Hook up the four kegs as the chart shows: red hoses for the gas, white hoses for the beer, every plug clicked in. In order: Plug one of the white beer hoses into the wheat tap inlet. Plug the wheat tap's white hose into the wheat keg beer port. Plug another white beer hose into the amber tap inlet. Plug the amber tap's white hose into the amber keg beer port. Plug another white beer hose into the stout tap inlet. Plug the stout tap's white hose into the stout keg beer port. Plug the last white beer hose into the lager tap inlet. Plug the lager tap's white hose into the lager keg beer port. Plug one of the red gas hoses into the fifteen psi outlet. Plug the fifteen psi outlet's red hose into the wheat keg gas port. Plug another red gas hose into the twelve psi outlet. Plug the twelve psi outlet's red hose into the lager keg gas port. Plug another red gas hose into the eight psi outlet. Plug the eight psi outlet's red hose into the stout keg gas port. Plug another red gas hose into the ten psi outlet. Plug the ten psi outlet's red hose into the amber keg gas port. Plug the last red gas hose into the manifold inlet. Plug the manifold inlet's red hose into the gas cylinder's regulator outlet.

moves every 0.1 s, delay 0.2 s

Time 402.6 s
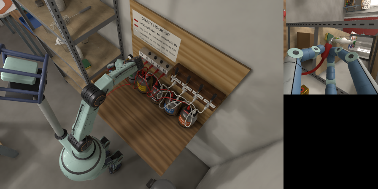C561 R444751446419550530485432572006t500477645i505501647m496502646e436708364

R495455488489513529500
R493454488490512530500
R492454489490510531500
R493453489491508531500
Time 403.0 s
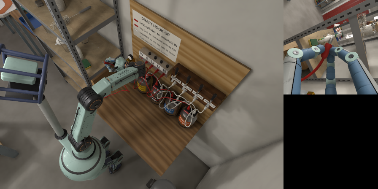C561 R443730442413522545529448580006t500477645i505501647m496502646e433704356

R495452488492507530500
R498451486493507530500
R504451481492507529500
R510454477490506527500
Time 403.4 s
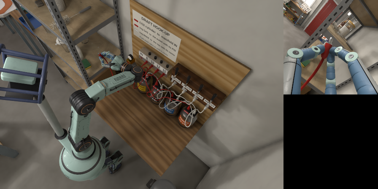C561 R440709437418491556557478580006t500477645i505501647m496502646e425699348

R515464474485505523500
R517473473481504521500
R518482472478504520500
R520490472476503519500
